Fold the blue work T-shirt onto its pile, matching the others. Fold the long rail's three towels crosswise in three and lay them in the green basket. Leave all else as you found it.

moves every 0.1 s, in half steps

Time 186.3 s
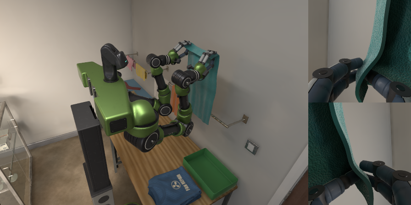C532 R583571481561439551446421470000t500494640i512508644m488509644e551675460 L558571526576439524554579530000t500507646i512497646m488494648e525675511

hold
hold
hold
hold
hold
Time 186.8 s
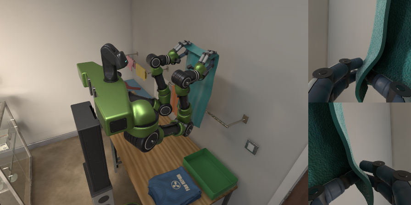C532 R583571481561439551446421470000t500494640i512508644m488509644e551675460 L558571526576439524554579530000t500507646i512497646m488494648e525675511

hold
hold
hold
hold
hold
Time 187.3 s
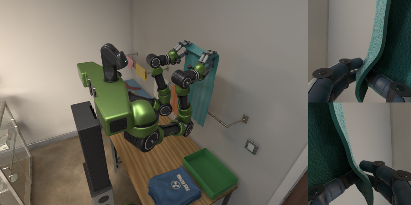C532 R583571481561439551446421470000t500494640i512508644m488509644e551675460 L558571526576439524554579530000t500507646i512497646m488494648e525675511

hold
hold
hold
hold
hold
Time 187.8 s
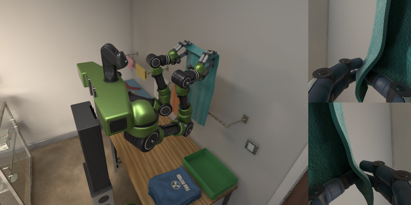C532 R583571481561439551446421470000t500494640i512508644m488509644e551675460 L558571526576439524554579530000t500507646i512497646m488494648e525675511

hold
hold
hold
hold
hold
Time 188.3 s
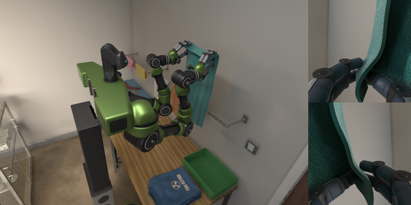C532 R583571481561439551446421470000t500494640i512508644m488509644e551675460 L558571526576439524554579530000t500507646i512497646m488494648e525675511

hold
hold
hold
hold
hold
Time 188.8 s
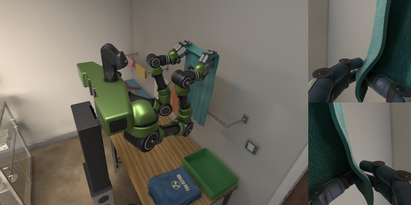C532 R583571481561439551446421470000t500494640i512508644m488509644e551675460 L558571526576439524554579530000t500507646i512497646m488494648e525675511

hold
hold
hold
hold
hold
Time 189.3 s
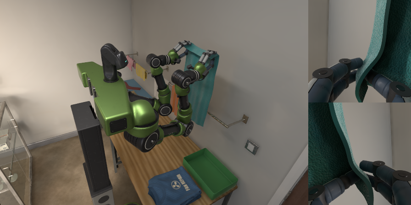C532 R583571481561439551446421470000t500494640i512508644m488509644e551675460 L558571526576439524554579530000t500507646i512497646m488494648e525675511

hold
hold
hold
hold
hold
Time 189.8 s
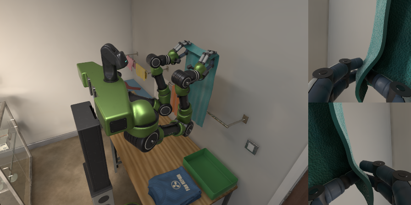C532 R583571481561439551446421470000t500494640i512508644m488509644e551675460 L558571526576439524554579530000t500507646i512497646m488494648e525675511

hold
hold
hold
hold
hold
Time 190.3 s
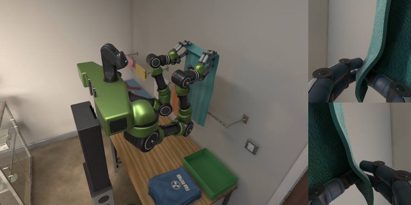C532 R583571481561439551446421470000t500494640i512508644m488509644e551675460 L558571526576439524554579530000t500507646i512497646m488494648e525675511

hold
hold
hold
hold
hold
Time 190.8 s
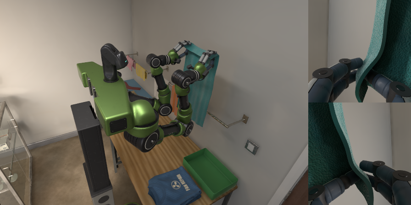C532 R583571481561439551446421470000t500494640i512508644m488509644e551675460 L558571526576439524554579530000t500507646i512497646m488494648e525675511

hold
hold
hold
hold
hold
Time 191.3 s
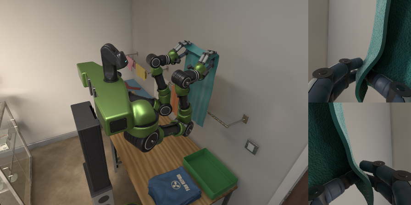C532 R583571481561439551446421470000t500494640i512508644m488509644e551675460 L558571526576439524554579530000t500507646i512497646m488494648e525675511

hold
hold
hold
hold
hold
R501516499499500501500 L501514499499500501500
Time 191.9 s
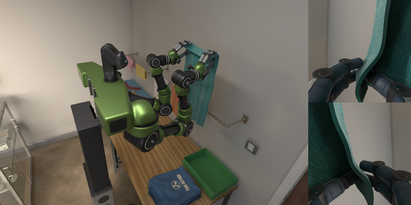C532 R583571481561439551446421470000t500494640i512508644m488509644e551675460 L558571526576439524554579530000t500507646i512497646m488494648e525675511

R507534502497500503500 L506534503497500503500
R513556505497500506500 L513556505497500506500
R515570508497500506500 L515570508497500506500
R518586511495500507500 L519588509495500507500
R521600511494500508500 L521600511495500507500
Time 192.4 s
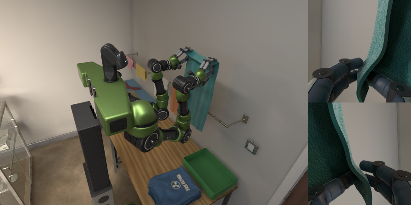C532 R586583482563442553449419471000t500494640i512508644m488509644e548686455 L561583527578442525551581528000t500507646i512496646m488494648e519686510

R519608509494500508500 L519610512494500508500
R517612509495500510500 L518612511495500510500
R511614506494500511500 L512614508494500511500
R507616505494500511500 L510614505494500511500
R504616502494500511500 L504616502492500512500
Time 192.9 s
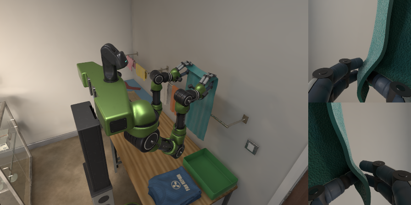C532 R590607484567450555455414475000t500494640i512508644m488509644e538705442 L565607530582449527545586525000t500507646i512496646m488494648e502706507

R501616501492500512500 L500616500492500512500
R500616500492500512500 L499616499492500512500
R499616499492500512500t500522487 L499616499492500512500
R499616499492500512500 L499616499492500512500
R497616497492500515500 L499616499491500514500
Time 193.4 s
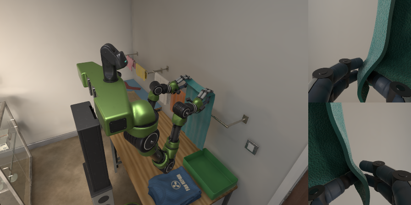C532 R591632485571458557463409480000t500494640i512508644m488509644e523720427 L566632530586458530537591520000t500507646i512497646m488494648e482720503

R496616498491500517500m500479490 L496616498491500517500
R494616497489500518500 L494616497491500517500
R490614495489500518500 L489614494491500519500
R485612492488500519500 L483612491489500521500
R479602489489500521500 L479602489489500521500
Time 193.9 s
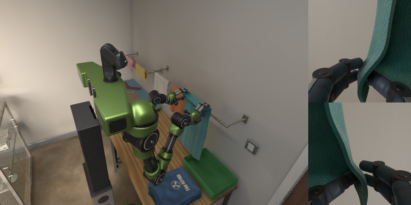C532 R591655484575470560474405486000t500494641i512508644m488509644e510727413 L565655530590470532526595515000t500507646i512497646m488494648e462727498

R477590486491500519500 L478590488489500518500
R478574488491500517500 L479574489491500517500
R482558489492500512500 L482558489492500512500
R488536492 L488534492
L493516495
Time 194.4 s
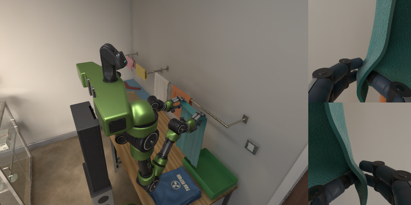C532 R586673482578484561486401492000t500494641i512508644m488508644e502729405 L561673527593484534514599508000t500507646i512497646m488494648e451729495

hold
hold
hold
hold
hold
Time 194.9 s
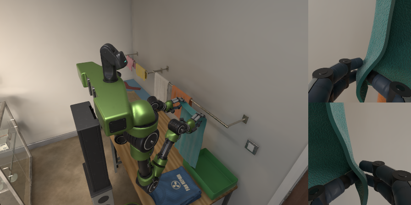C532 R586674482578485561486401493000t500494641i512508644m488508644e501729404 L561674527593484534514599508000t500507646i512497646m488494648e450729495

B500501500
B500506500
B500516500
B500526500
B500535500
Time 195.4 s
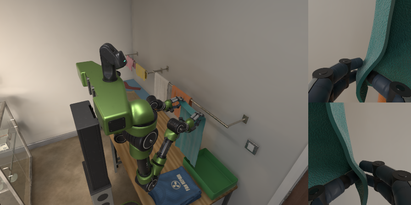C532 R584674485578484561486401492000t500494641i512508644m488508644e498729410 L559673531593484534514599508000t500507646i512497646m488494648e447729501

B500543500
B499550500
B499555500
B500559500
B500562499
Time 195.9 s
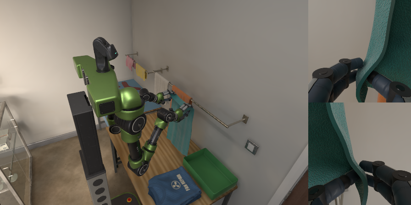C532 R570674512578484561486401493000t500494641i512508644m488508644e485729434 L545674557593484534514599508000t500507646i512497646m488494648e434729525

B500563499
B500562500
B500560500
B499556500
B499551500
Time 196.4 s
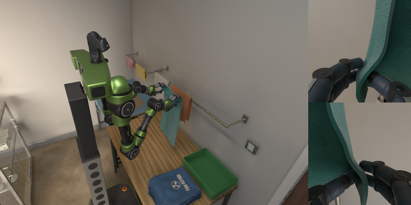C532 R553674541578485561486401493000t500494641i512508644m488508644e468729463 L529674587593484534514599507000t500507646i512497646m488494648e418729554

B499544500
B500537500
B500528500
B500518500
B500509500
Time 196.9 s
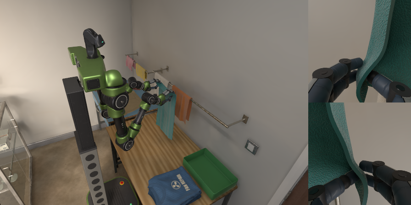C532 R544674558578485561486401493000t500494641i512508644m488508644e459729479 L519674603593484534514599507000t500507646i512497646m488494648e409729570

hold
hold
hold
hold
hold
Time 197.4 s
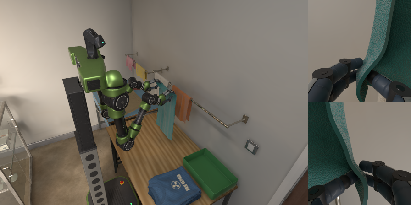C532 R545674556578484561486401492000t500494641i512508644m488508644e459729479 L520674602593484534514599508000t500507646i512497646m488494648e409729571

hold
hold
hold
hold
hold
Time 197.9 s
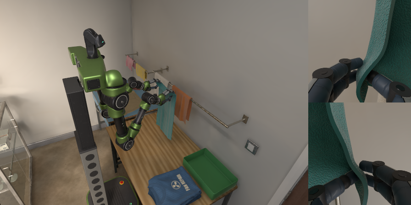C532 R544674557578485561486401493000t500494641i512508644m488508644e459729480 L519674603593484534514599508000t500507646i512497646m488494648e408729571

hold
hold
hold
hold
hold
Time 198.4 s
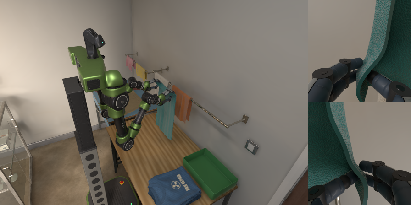C532 R544674557578485561486401493000t500494641i512508644m488508644e459729479 L519674603593484534514599508000t500507646i512497646m488494648e409729571

hold
hold
hold
hold
hold
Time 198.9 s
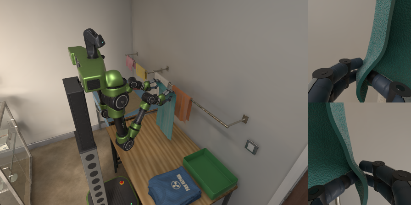C532 R544674557578485561486401493000t500494641i512508644m488508644e459729479 L520674602593484534514599508000t500507646i512497646m488494648e409729571

hold
hold
hold
hold
hold
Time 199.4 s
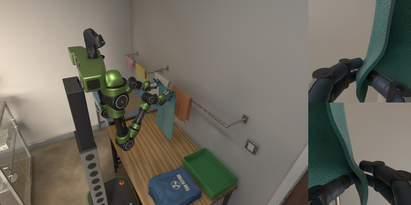C532 R544674557578485561486401493000t500494641i512508644m488508644e459729479 L520674603593484534514599508000t500507646i512497646m488494648e409729571

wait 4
R496500498 L497500497
R496510498499500501500 L497510497499500501500
R496520498498500504500 L496520498498500504500
R497532497497500506500 L496532498497500506500
R497540497495500507500 L496540498495500507500
R494548497494500508500 L494548497494500508500
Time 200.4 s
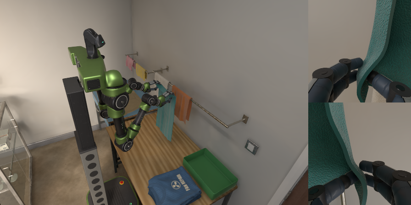C532 R544679557578488561489401494000t500494641i512508644m488508644e457729477 L519678602593487534511599506000t500507646i512497646m488494648e406729570

R493552495495500510500 L493554495495500510500
R490558495494500511500 L492560494494500511500
R489564494494500511500 L489566494492500512500
R488572492491500514500 L486572491491500514500
R483578491491500517500 L482576489491500517500
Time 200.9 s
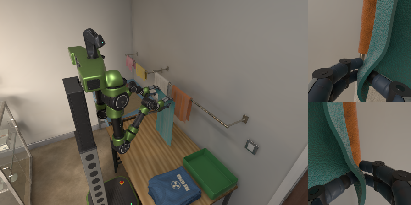C532 R543692556579497562497400499000t500494641i512508644m488508644e452729472 L518692602594497534503600501000t500507646i512497646m488494648e398729569

R477578486491500517500t500523486 L477578486491500517500
R468578483491500519500 L468578483489500518500
R461576478491500519500 L463576480489500518500
R457574477489500521500 L457574477491500519500
R455570474488500519500 L453570472489500521500
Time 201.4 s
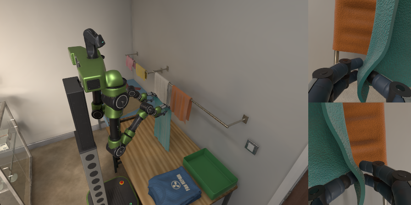C532 R537709553578512561510401506000t500494641i512508644m488508644e446729464 L512709598593511534490599494000t500507646i512497646m488495648e388729567

R450568472488500519500 L450568472489500521500
R448566469488500519500 L448564469489500521500
R446564468489500521500 L445564469489500521500
R443560468489498521500 L443560468488500519500
R441558467489500521500 L441558467488500519500
